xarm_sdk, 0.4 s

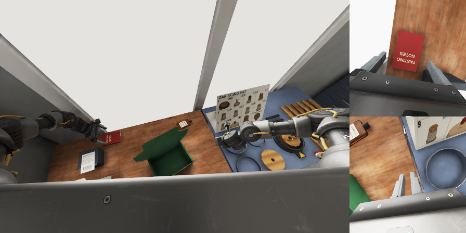R 398 -303 112, 38 0 -93, 13 -99 5, 16. L 483 476 72, 7 -32 -95, -98 -21 0, 110. Base. Camera 120 -3 848, 54 -3 -84, -5 -100 0
right.set_servo_cartesian([398.3, -303.1, 112.2, 176.8, -21.9, 8.7])
right.set_gripper_position(120)
left.set_servo_cartesian([483.4, 476.4, 72.3, 179.9, -19.1, -77.9])
left.set_gripper_position(847)
base.move(0.0, 0.0, 0.0)

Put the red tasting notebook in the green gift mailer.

left.set_servo_cartesian([487.1, 461.0, 27.2, 179.8, -19.2, -78.7])
left.set_gripper_position(785)
